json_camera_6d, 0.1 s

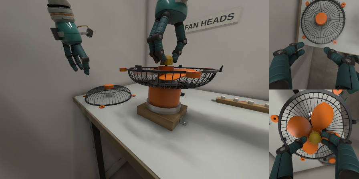R 94 -93 256, 1 96 27, -89 13 -44, 39, tips 0 -28 145, 12 27 147, -12 28 147. L -207 -82 352, 2 83 56, 77 34 -53, 53, tips 0 35 145, 12 -35 147, -12 -34 146. Base. Head 15 16. Camera 164, 0 -96 -27
{"right": {"position": [0.094, -0.093, 0.256], "rotation": [0.462, 0.237, -0.855, -0.887, 0.133, -0.443], "gripper": 0.039, "thumb": [0.000, -0.028, 0.145], "index": [0.012, 0.027, 0.147], "middle": [-0.012, 0.028, 0.147]}, "left": {"position": [-0.207, -0.082, 0.352], "rotation": [0.633, -0.444, 0.635, 0.774, 0.341, -0.533], "gripper": 0.053, "thumb": [0.000, 0.035, 0.145], "index": [0.012, -0.035, 0.147], "middle": [-0.012, -0.034, 0.146]}, "base": [0.000, 0.000, 0.000], "head": [0.262, 0.278]}

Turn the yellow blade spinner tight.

{"right": {"position": [0.093, -0.093, 0.256], "rotation": [0.820, 0.153, -0.552, -0.573, 0.232, -0.786], "gripper": 0.039, "thumb": [0.000, -0.028, 0.145], "index": [0.012, 0.028, 0.147], "middle": [-0.012, 0.029, 0.147]}, "left": {"position": [-0.207, -0.083, 0.352], "rotation": [0.633, -0.444, 0.635, 0.774, 0.341, -0.533], "gripper": 0.054, "thumb": [0.000, 0.036, 0.145], "index": [0.012, -0.036, 0.147], "middle": [-0.012, -0.036, 0.147]}, "base": [0.000, 0.000, 0.000], "head": [0.262, 0.278]}
